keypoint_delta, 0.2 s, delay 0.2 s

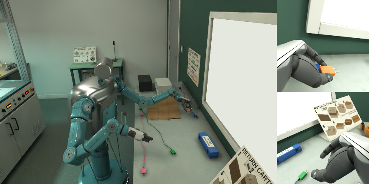R 24 680 930, 64 58 50, 62 0 -79, 21, tips 15 22 125, 15 72 126, 6 43 74. L 378 797 1436, 2 58 -82, -100 0 -3, 8, tips 16 -32 124, 16 -66 126, 6 -44 66. Base. Camera 867, -2 39 92, 100 5 0

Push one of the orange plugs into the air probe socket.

R500500500503500496497500503t500500500i499500500m500500500 L503445429518499501502499502t503470488i505529488m500499497 B500500500
